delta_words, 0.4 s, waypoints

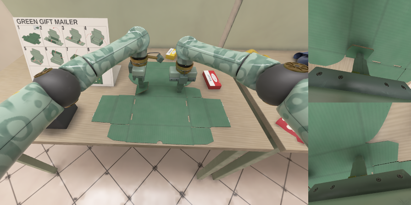R 123 434 448, 1 100 1, 100 -1 -4, 0. L -61 407 452, -2 100 -1, -4 -1 -100, 0. Base. Camera 1228, 0 76 65, 100 0 0

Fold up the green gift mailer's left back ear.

R down 6 L right 7 down 23 away 1 tipaway 0 open 1 B500500500
